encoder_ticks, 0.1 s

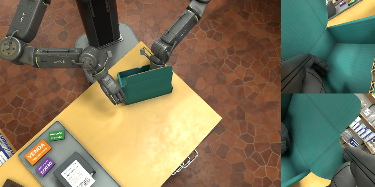R joints 66 50 -72 117 40 -64 53, 546 -134 124, 15 5 -99, 94 29 16, 49, tips 13 8 105, 18 70 105, 3 70 105, -11 71 102, -23 72 91. L joints 73 34 -95 98 54 -44 39, 526 24 16, -4 -6 -100, -77 64 -1, 56, tips 13 -5 104, 18 -74 105, 3 -74 105, -11 -74 102, -23 -76 91. Torso joints 643. Base. Camera 940 -221 1184, -31 16 -94, 42 91 1
2800,2620,1223,3374,2509,1315,2650,49,13,8,105,18,70,105,3,70,105,-11,71,102,-23,72,91,2875,2432,967,3168,2661,1549,2491,56,13,-5,104,18,-74,105,3,-74,105,-11,-74,102,-23,-76,91,643,0,0,2048

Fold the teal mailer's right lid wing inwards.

2729,2626,1227,3426,2334,1389,2718,49,13,8,105,18,69,105,3,70,106,-11,70,102,-23,72,91,2875,2432,967,3167,2662,1550,2490,57,13,-4,104,18,-74,105,3,-74,105,-11,-74,102,-23,-76,91,643,0,0,2048
